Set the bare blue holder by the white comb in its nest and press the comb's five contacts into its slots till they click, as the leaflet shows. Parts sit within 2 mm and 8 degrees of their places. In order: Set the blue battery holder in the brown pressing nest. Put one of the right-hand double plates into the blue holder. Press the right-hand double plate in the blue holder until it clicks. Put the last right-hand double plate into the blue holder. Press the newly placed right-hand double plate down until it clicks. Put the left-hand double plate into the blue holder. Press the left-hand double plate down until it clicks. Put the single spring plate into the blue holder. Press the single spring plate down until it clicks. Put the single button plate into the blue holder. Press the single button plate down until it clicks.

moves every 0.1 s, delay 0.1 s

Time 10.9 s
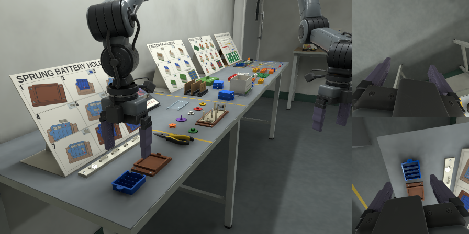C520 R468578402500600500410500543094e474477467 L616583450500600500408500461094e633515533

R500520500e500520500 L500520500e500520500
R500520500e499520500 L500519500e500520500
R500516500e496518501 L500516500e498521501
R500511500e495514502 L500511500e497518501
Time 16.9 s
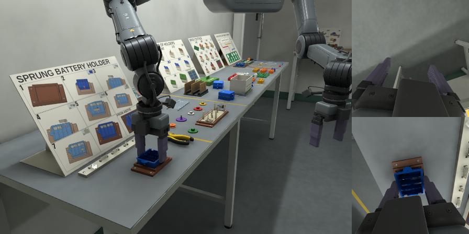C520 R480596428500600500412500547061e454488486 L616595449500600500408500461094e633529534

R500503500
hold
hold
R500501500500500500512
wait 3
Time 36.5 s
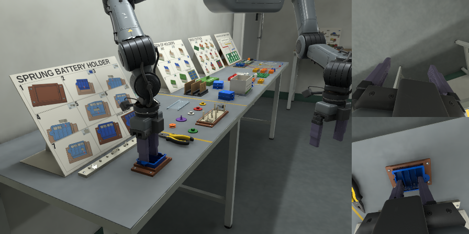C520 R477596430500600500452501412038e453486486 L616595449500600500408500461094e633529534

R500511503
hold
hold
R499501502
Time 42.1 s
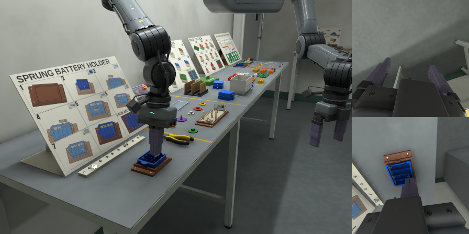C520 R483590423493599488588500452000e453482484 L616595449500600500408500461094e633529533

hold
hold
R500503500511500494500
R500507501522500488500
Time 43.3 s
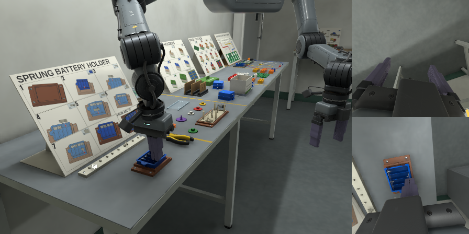C520 R484592422507599512588500452000e463488476 L616595449500600500408500461094e633529533

R499506502491500505500
R500507503492501504500
R500506502495501503500
hold
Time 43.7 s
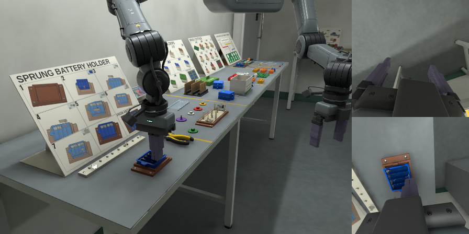C520 R484592422501600501588499452000e458486480 L616595449500600500408500461094e633529533

hold
R500502502
R500498503501500500500
R498497503506500497500
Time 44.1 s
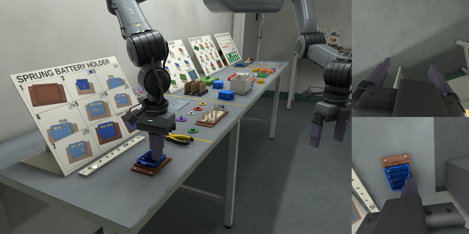C520 R484592423501600501588500452000e457486480 L616595449500600500408500461094e633529533

R497495501511500494500
R499496500509500495500
hold
hold
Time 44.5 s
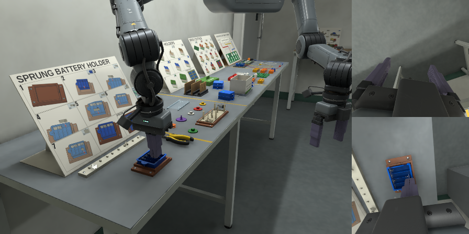C520 R484591423507599512588500452000e461487477 L616595449500600500408500461094e633529533

hold
R500502500
R501504499
R502504499
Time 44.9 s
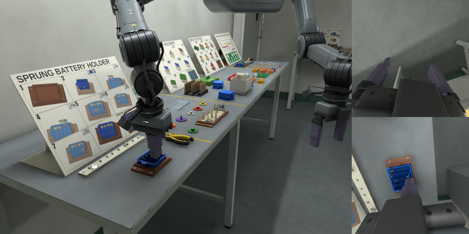C520 R484591423507599512588500452000e461487477 L616595449500600500408500461094e633529533

R502502498
R501502499
R500503499
R499503499
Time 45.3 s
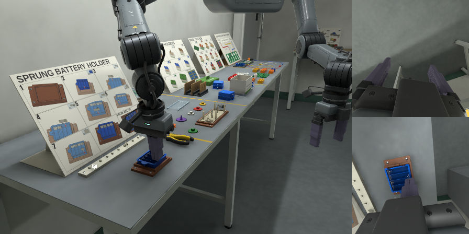C520 R484593423507599512588500452000e463488476 L616595449500600500408500461094e633529533

R499503499499500501500
R499502500495500503500
R500501501492500504500
R500501501492500504500
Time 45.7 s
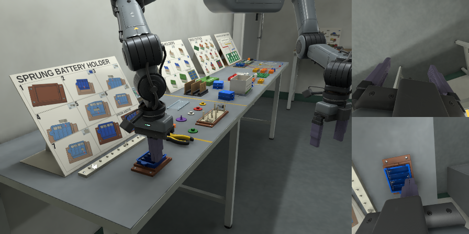C520 R484594423504600507588500452000e462488477 L616595449500600500408500461094e633529533

R501501501494500503500
R501502501497500502500
hold
hold
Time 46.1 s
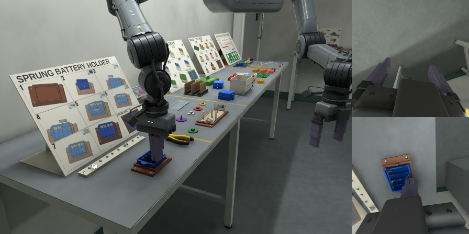C520 R484593423500600500588500452000e458486480 L616595449500600500408500461094e633529533

R500498501
R500494501501500499500
R499493501506500496500
R497495501511500494500
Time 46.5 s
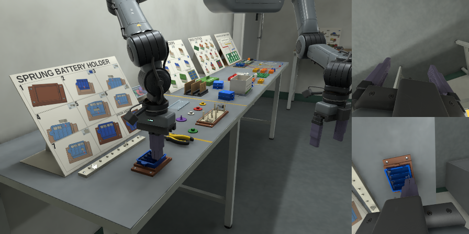C520 R484592424501600502588500452000e457486480 L616595450500600500408500461094e633529533

R499497500509500495500
hold
hold
hold
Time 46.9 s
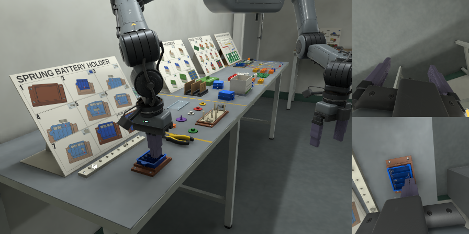C520 R484591424507599512588500452000e461487477 L616595449500600500408500461094e633529533

R500502499
R501504499
R502504499
R502502498
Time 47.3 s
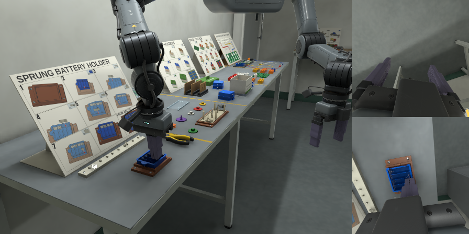C520 R484592423507599512588500452000e462488476 L616595449500600500408500461094e633529533

R501502498
R500502499
R500503500
R499503499499501501500
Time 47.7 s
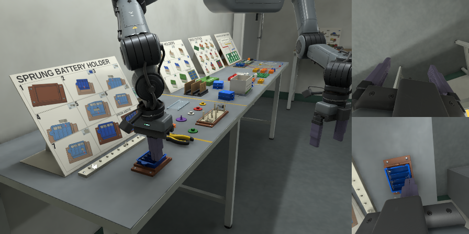C520 R484593423507599512588500452000e463489476 L616595449500600500408500461094e633529533

R499503499495501503500
R500501501492500504500
R500501502492500504500
R500501501494500503500
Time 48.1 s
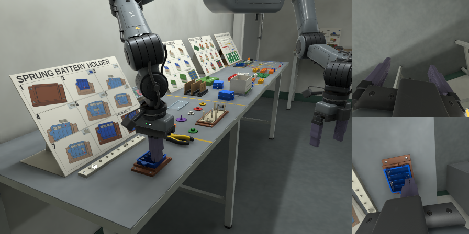C520 R484594423502600504587500451000e460488478 L616595449500600500408500461094e633529533

R500500500497500502500
hold
hold
R500501500500500500514
hold
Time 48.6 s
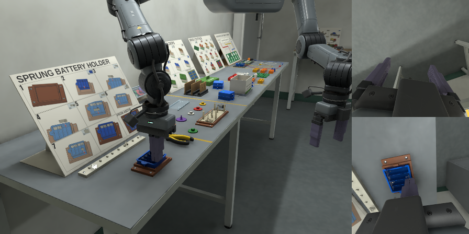C520 R484594423500600500587500451000e458486480 L616595449500600500408500461094e633529533

hold
hold
hold
hold
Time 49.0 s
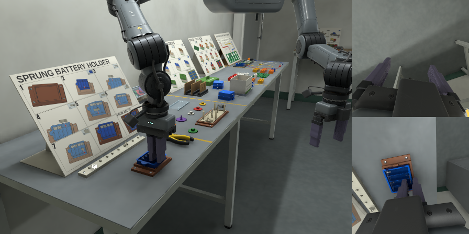C520 R484594423500600500587500451014e458487480 L616595449500600500408500461094e633529533

R500499500500498500508
R500498501500489500500
R499497501500478500500
R497497502500465500500
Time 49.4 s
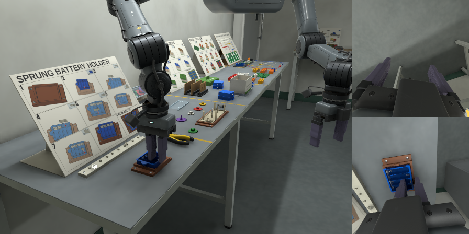C520 R484594423500600500591500458022e458486480 L616595449500600500408500461094e633529533

R496498503500454500500
R496499503500450500500
R496500503500449500500
R496500503500449500500
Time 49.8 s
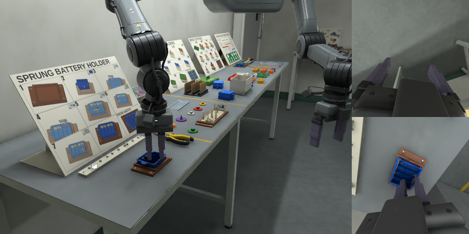C520 R482593424500600500595500531022e456483480 L616595449500600500408500461094e633529533

R496501503500451500500
R497501502500461500500
R498501502500472500500
R499501501500485500500
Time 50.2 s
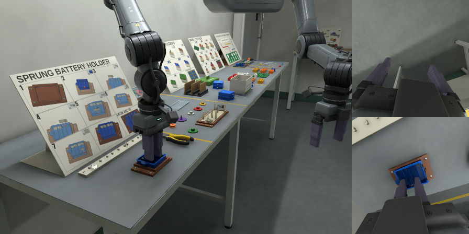C520 R481593425500600500560501580022e455481480 L616595449500600500408500461094e633529533

R500500500500495500500
R500500500
hold
R500501500
R501504500
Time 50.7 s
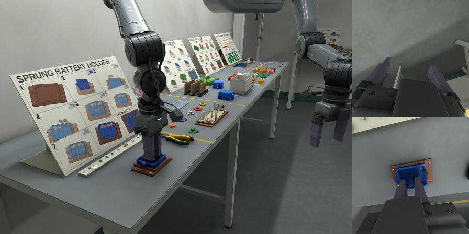C520 R481593426500600500548501588022e455481480 L616595449500600500408500461094e633529533

R501507500
R502509500
R502509500
R502510500
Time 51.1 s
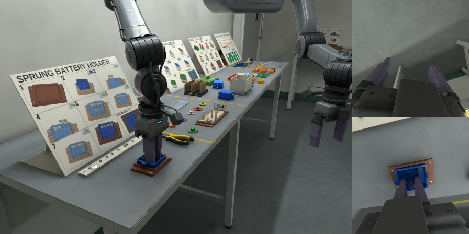C520 R481596426500600500548500588022e456483480 L616595449500600500408500461094e633529533

R503512501500500500500
hold
hold
hold
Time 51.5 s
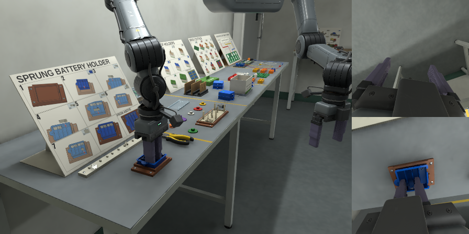C520 R481597425501600500548500588022e457483480 L616595449500600500408500461094e633529533

R503501502
R502492501
R500486500
R496484499500499501503
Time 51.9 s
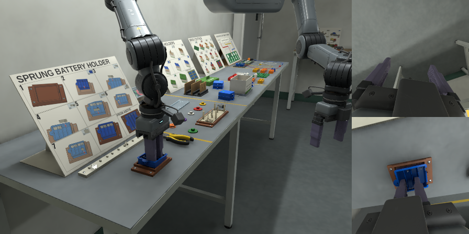C520 R482595426500600500548500588022e456483480 L617595450500600500408500461094e633529533

R486488498503497503500
R474493497505493505500
R458498495508489507500
R444501494510486510500
